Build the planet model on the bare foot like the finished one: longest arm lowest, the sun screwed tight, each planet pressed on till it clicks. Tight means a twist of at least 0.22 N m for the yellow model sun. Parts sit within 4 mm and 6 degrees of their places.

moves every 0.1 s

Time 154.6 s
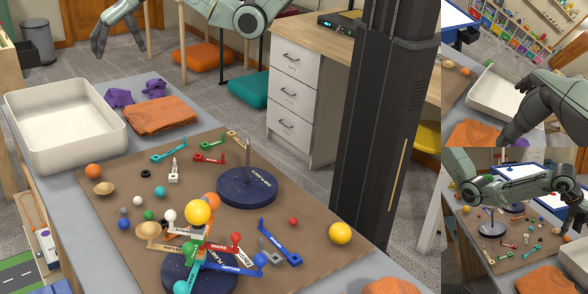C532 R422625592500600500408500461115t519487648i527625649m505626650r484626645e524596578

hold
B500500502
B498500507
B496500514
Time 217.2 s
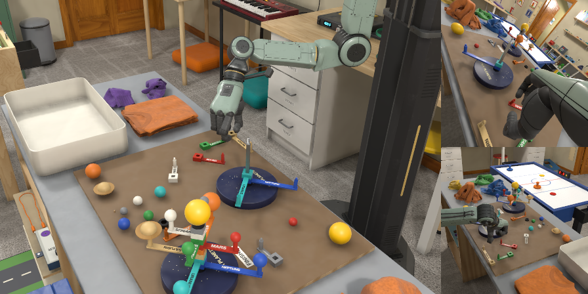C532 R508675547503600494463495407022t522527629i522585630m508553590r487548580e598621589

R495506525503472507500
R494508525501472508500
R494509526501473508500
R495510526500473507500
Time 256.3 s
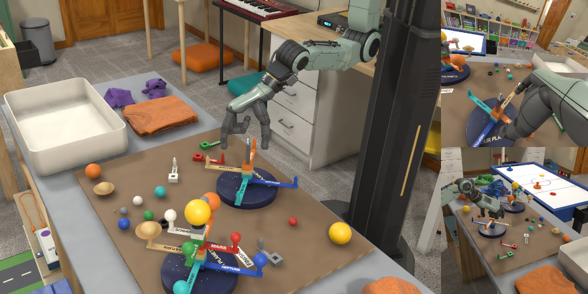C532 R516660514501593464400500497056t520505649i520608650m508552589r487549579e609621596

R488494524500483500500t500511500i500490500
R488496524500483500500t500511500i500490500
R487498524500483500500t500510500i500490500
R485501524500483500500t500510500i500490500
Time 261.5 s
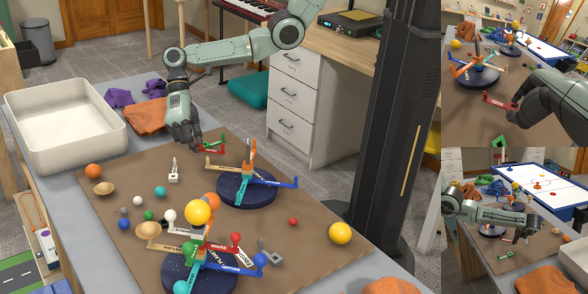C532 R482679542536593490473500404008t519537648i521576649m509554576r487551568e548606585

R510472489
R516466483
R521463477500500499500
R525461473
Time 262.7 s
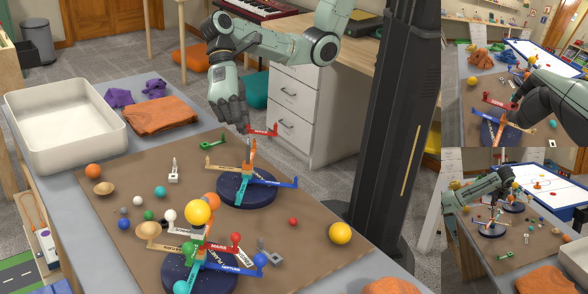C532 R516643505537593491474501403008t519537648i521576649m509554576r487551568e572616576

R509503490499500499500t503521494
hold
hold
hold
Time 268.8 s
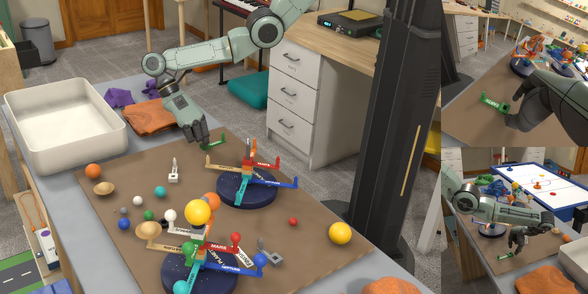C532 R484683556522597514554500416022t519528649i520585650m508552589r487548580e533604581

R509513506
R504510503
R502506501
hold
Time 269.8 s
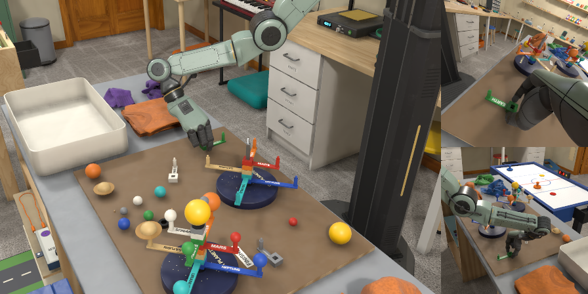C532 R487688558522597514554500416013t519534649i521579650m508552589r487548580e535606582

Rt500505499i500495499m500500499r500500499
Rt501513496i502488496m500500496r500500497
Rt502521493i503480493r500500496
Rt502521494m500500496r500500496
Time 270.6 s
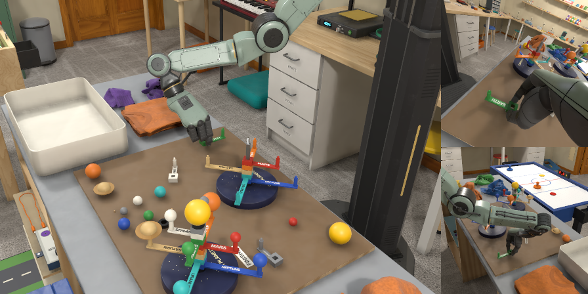C532 R487683558522597514554500416008t519537648i521576650m508553580r487549572e536608582

R500487500m500500496r500501497
hold
Rm500501497r500501497
hold
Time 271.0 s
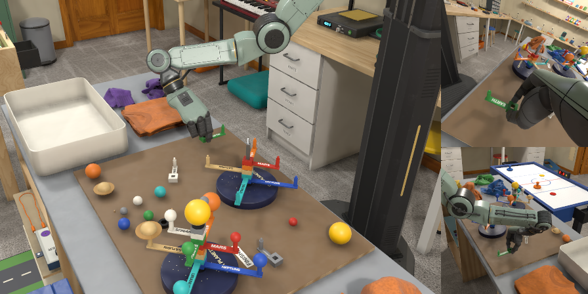C532 R487681558522597514554500416008t519537648i521576650m508553577r487550569e537608583

hold
R502495496500505500500r500502499
R505489492500511500500
R507485488500517500500
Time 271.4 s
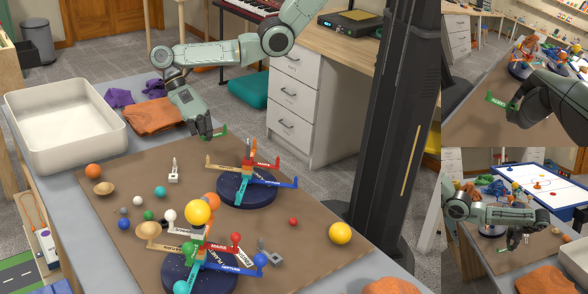C532 R488677555523597511543500410009t519537648i521576650m508554576r487552568e541611583

R509481485500521500500
R511478483500524499500
R512477482500526499500
R512476481500527500500
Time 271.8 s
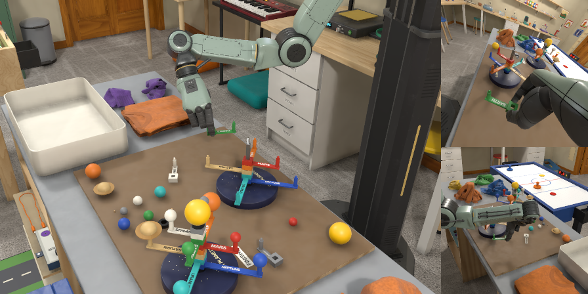C532 R493667547526597503507501400009t519537648i521576650m508554576r487552568e554620585

R513475479499528500500
R513474479499529499500
R513473479499529499500
R513474479499529499500
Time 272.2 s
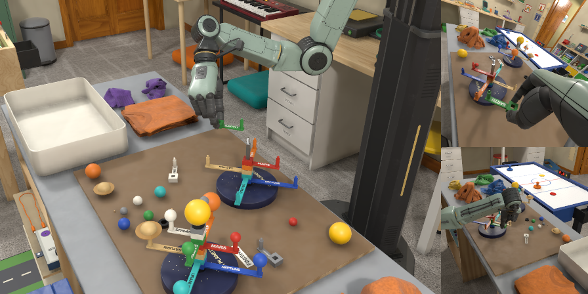C532 R498657539525596492469500405009t519537648i521576650m508554576r487552568e570626585

R513474479500529500500
R514474478500528500500
R514475478499528500500
R514477478499529500500
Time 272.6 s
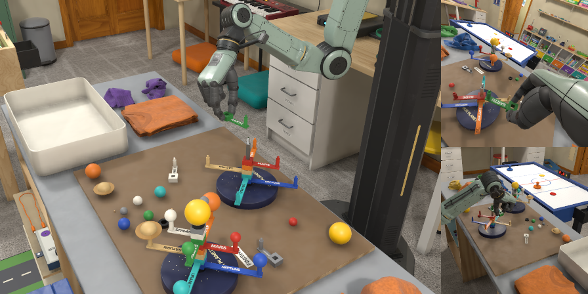C532 R505644527518596481427500432009t519537648i521576650m508554576r487552568e584630585

R515479477499529500500
R515483477499528500500
R515487477499526500500
R515491476499524499500
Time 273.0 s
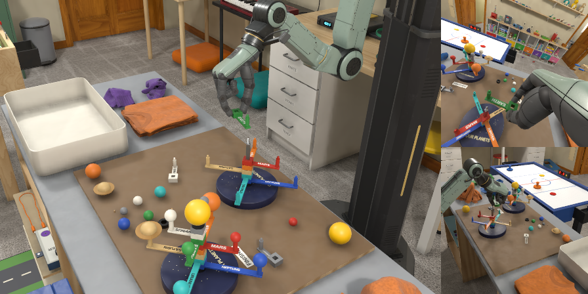C532 R511637517508596474405500468009t519537648i521576650m508554576r487552568e593631585

R514497476500524499500
R514502476500523500500
R514507478500524500500
R512513481500525500500
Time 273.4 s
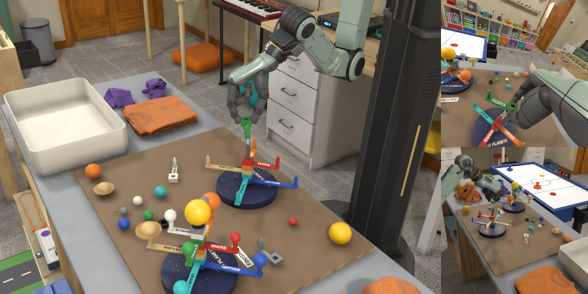C532 R516638508500596473400500500009t519537648i521576650m508554576r487552568e595631582

R508515488499521500500
R503513495499515500500
R500508499500508500500
R500503500500503500500
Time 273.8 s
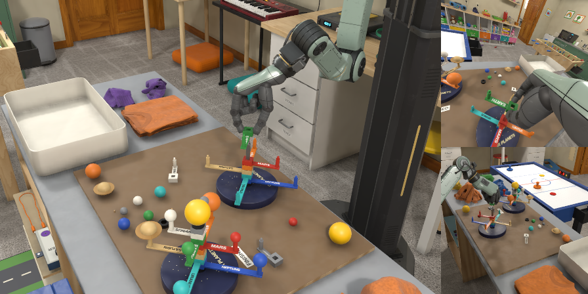C532 R518643504492596473403499525009t519537648i521576650m508554576r487552568e595631580

hold
hold
R500505499500500499500
R500511498
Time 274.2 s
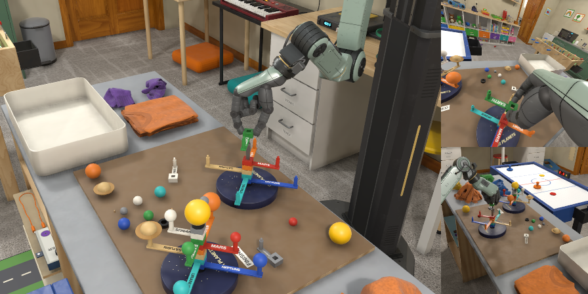C532 R518645504493596473403500525009t519537648i521576650m508554576r487552568e595631580

R500514499
R500514500
R500515500
R500517501
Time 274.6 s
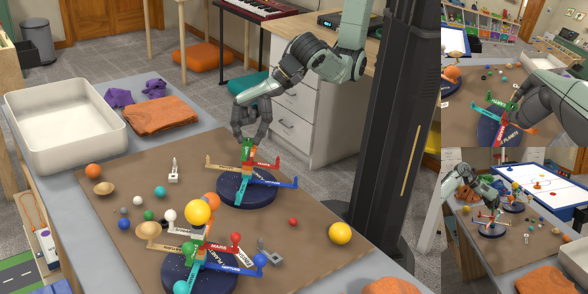C532 R518652504493596473403500525009t519537648i521576650m508554576r487552568e596631582

R500523501
R500526500
R500521500
R500512500
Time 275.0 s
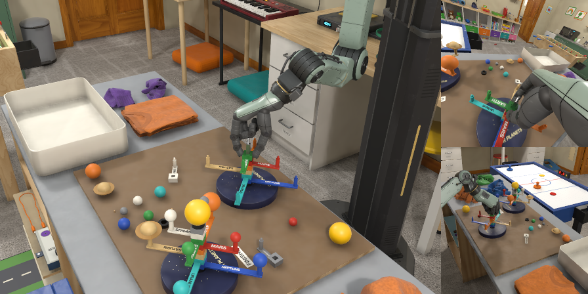C532 R518662504493596473403500525009t519537648i521576650m508554576r487552568e598631585

R500505500
hold
hold
Rt502515495i502485495
Rt501505499i501495499
Rt500499500i500501500
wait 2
Rt500499500i500501500
Rt500497500i499503500
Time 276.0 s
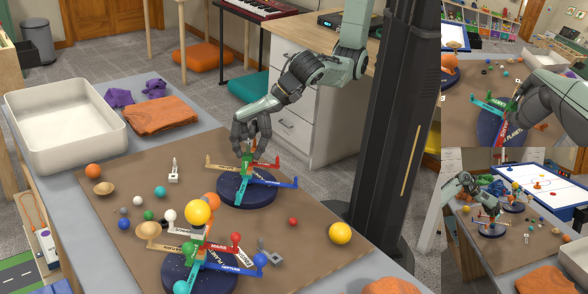C532 R518662504493596473403500525012t519535648i521578650m508554576r487552568e599631585

Rt500493500i499506500m500499504r500498503
Rm500499508r500497507
Rm500498509r500497508
R500499501m500500507r500499507
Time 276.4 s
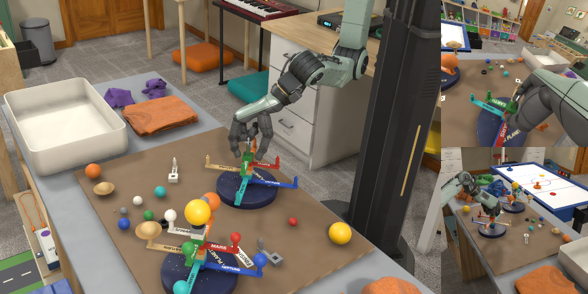C532 R518662504493596473403500525021t519528648i520584650m508552584r487549574e599631585

R501490503m499500505r500500505
R501480508r500500503
R498478524500498500500m500500502
R495480540500497500500
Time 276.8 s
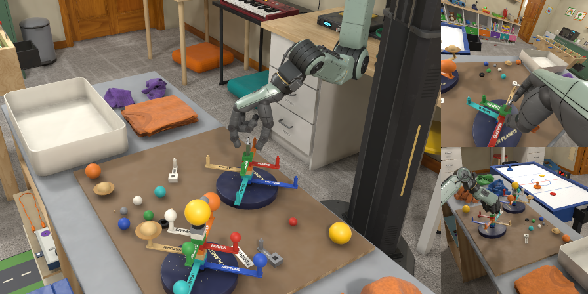C532 R518656509493596473403500524021t519528648i520585650m508552588r487549579e600631587

R492484549500496500500m500501501r500500501
R490489551501496500500
R482498543501496500500
R470508530501495500500
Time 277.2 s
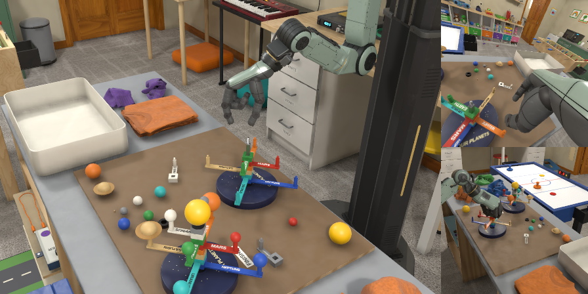C532 R513651530496596473402501517021t519528648i520585650m508552589r487549580e607631594

R461517520501494500500
R454525506501494500500
R449531493501495501500
R449534484501495501500
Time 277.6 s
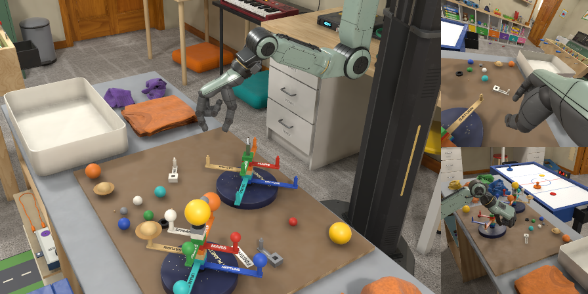C532 R493661534499596473400501508022t519528648i520585650m508552589r487549580e598631588

R451534480500495501500
R453532480500496501500
R457530481501497501500
R467523485500498502500
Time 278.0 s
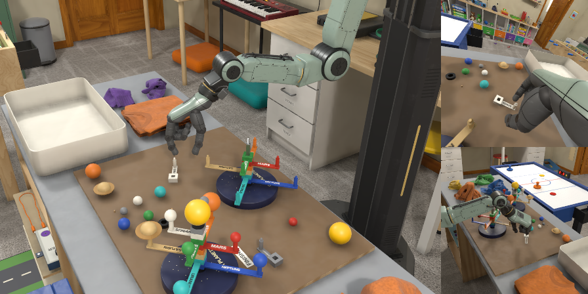C532 R473676526501597474400501501022t519528648i520585650m508552589r487549580e580629580

R478515489500498502500
R489508494500499501500
R497502497
hold
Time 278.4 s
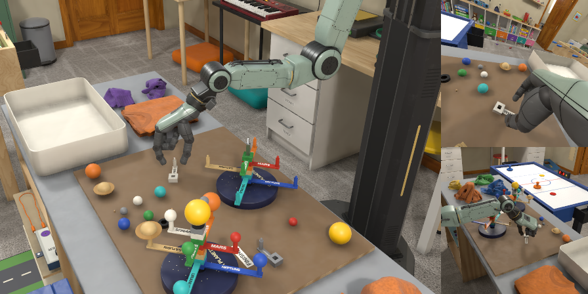C532 R466680523501597474400500499022t519528648i520585650m508552589r487549580e575627578

hold
hold
hold
R500504494
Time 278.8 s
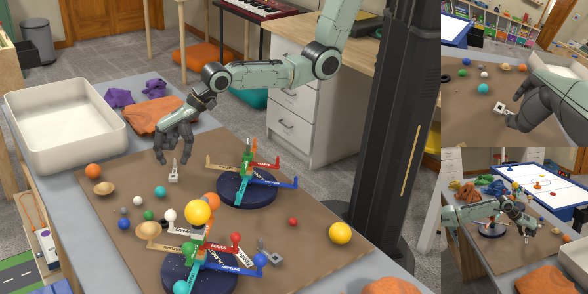C532 R466680523500597474400500499022t519528648i520585650m508552589r487549580e575627578

R500508488
R500511485
R501513485
R501513489
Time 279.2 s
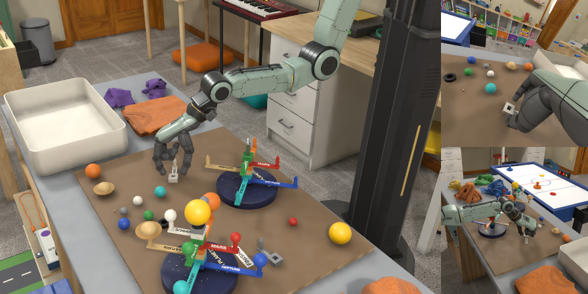C532 R467686516500597474400500499022t519528648i520585650m508552589r487549580e573626575

R500510494
R500505498
hold
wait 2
Rt500502500i500497500
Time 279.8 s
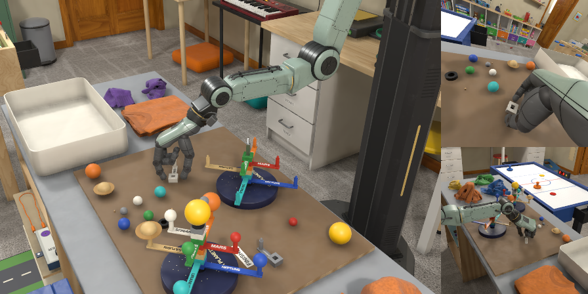C532 R467688515500597474400500499022t519528648i520585650m508552589r487549580e573626575

Rt501506500i501493500
Rt501509500i501491500
Rt500503501i500499500
Rt500504499i500494498m500500499r500500499
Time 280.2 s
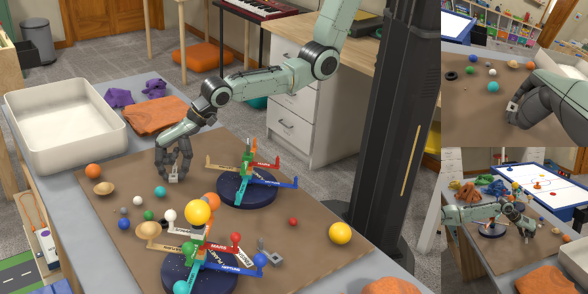C532 R467688515500597474400500499012t520534649i521578650m508553589r487549580e573626575

Rt501512497i502486496m500500496r500500496
Rt502521493i504478493
Rt502521494m500500496r500500496
R500497500i503481494m500500496r500500497
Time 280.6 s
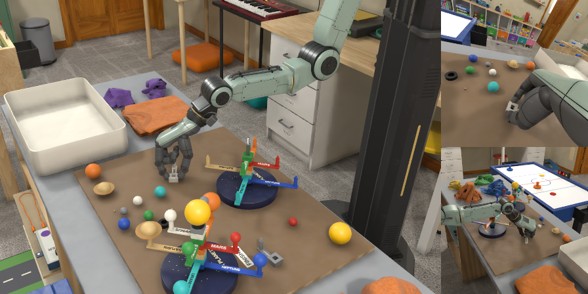C532 R467688515500597474400500499009t520536648i522575649m508553585r487549576e573626575

R500491500m500500496r500500497
R500486500m500500496r500500497
R500484500m500500496r500501497
R500487500
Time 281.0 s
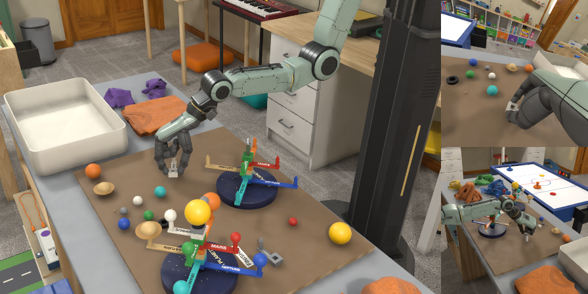C532 R467682515500597474400500499009t520536648i522575649m508553580r487549572e573626575

R500494500m500500497r500501497
hold
Rm500501498r500501498
hold
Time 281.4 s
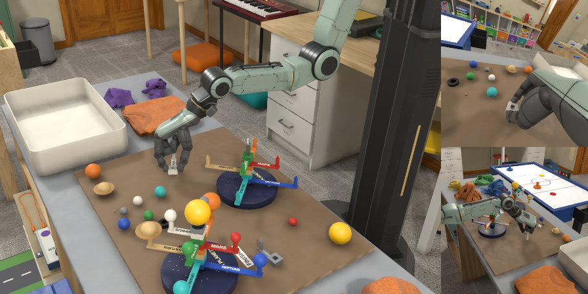C532 R467681515500597474400500499009t520536648i522575649m508553577r487550569e573626575

R501494500500497500500m500501499r500501499
R503485499500492500500
R510475497500486500500
R521465495501479500500
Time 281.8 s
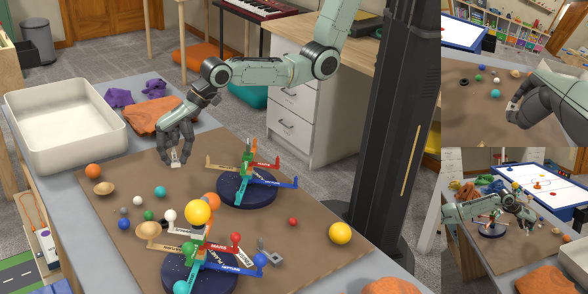C532 R470672514504597475401500483009t520536648i522575649m508554576r487551568e574626576

R530460493501474500500
R536458491501471499500
R539459490501470499500
R541461489500470499500
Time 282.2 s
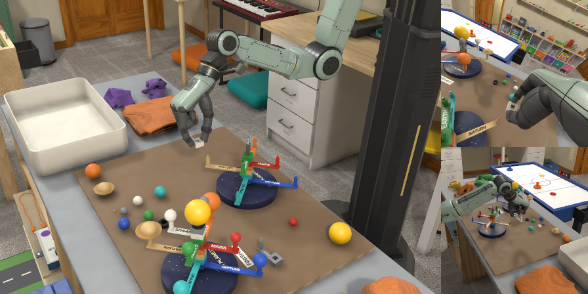C532 R485656511512597480415500448009t520536648i522575649m508554576r487551568e575627577

R542466488500471499500t504520493
R543472488501471499500
R544480488501470499500
R545488488500471499500
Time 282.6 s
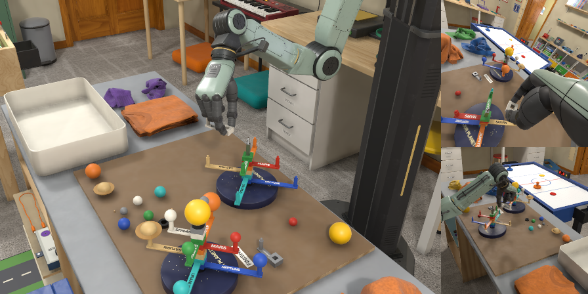C532 R506643506519598489450500413009t521537648i521576650m508554576r487551568e575627576

R540496490500476498500
R530502492500483498500
R518504495500490499500
R507502498500495499500
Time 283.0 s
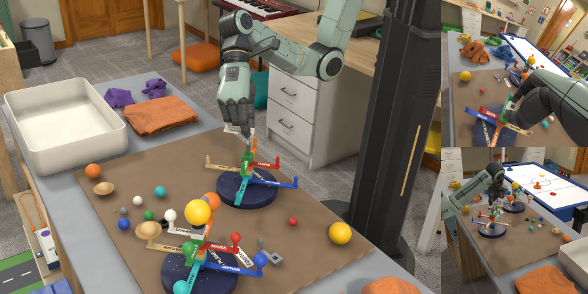C532 R518644503521597494471500404009t521537648i521576650m508554576r487551568e576627575

Rt502519494i503480493
hold
R500500500
R501502500499499501500
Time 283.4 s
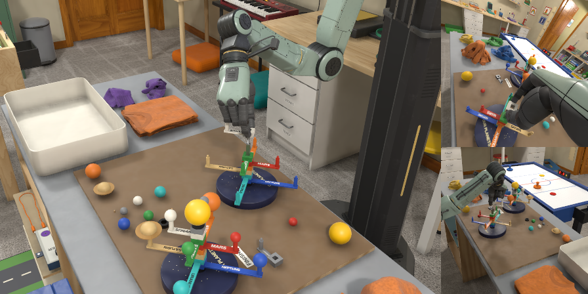C532 R518644504522597494472501404009t521537648i522576650m508554576r487551568e576627575

R501505500498498502500
R500509501498498502500
R500512501
R500513500
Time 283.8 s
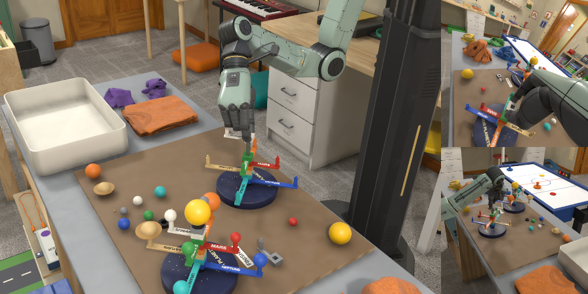C532 R518648504520598492474498403009t521537648i522576650m508554576r487551568e578628577

R500514499
R500516500
R500520500
R500519500500500501500
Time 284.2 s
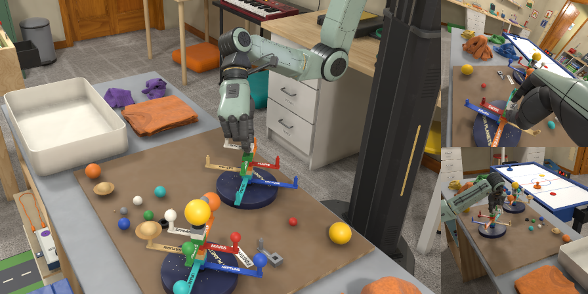C532 R518656504520598493474498403009t521537648i522576650m508554576r487551568e580628578

R500514500
R500507500
R501503500
hold
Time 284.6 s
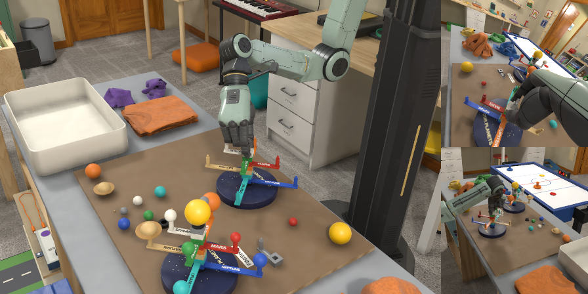C532 R518659504519598492474498403009t521537648i522576650m508554576r487551568e582629579

R500500500
hold
Rt501510498i501489497
Rt500501500i500500501
Rt500499500i500501500
hold
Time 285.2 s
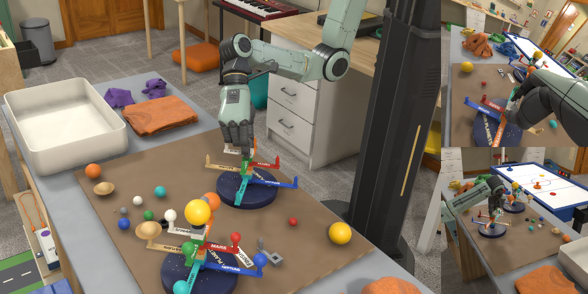C532 R518659504519598492474498403012t521535648i521577650m508554576r487551568e582629579

Ri500500499
Rt500499500i500501500
Rt500495500i499505500m500500501r500500501
Rt500493500i499507500m500499506r500498505
Rt499495500i499505500m500498509r500499506
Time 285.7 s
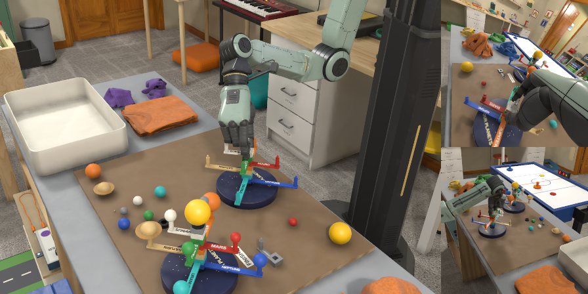C532 R518659504519598493474498403017t521532648i521581650m508554577r487551568e582629579

Rm500498509r500499507
R499494500m500500507r500499506
R497484501m500500503r500499505
R496470501500502500500m500501503r500499503
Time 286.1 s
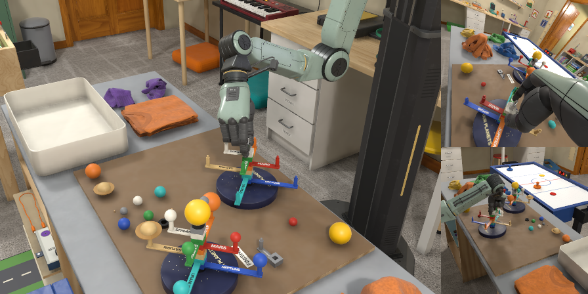C532 R517656504519598493474498403021t520528648i520584650m508552588r487549578e581629578

R496456500501505500500
R500464488501510501500
R505490466501515501500
R509515452501516501500
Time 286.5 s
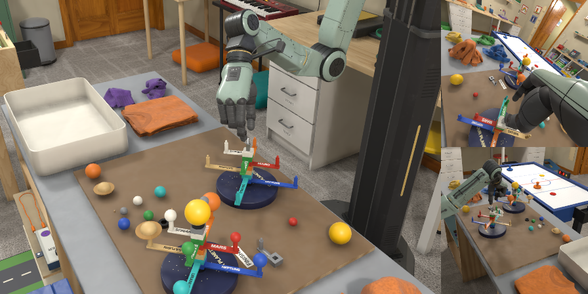C532 R517643497517598491460498408022t520528648i520584650m508553589r487548579e579628574

R510529448501515501500
R509536448501514501500
R508537449501514502500
R509537449500513502500
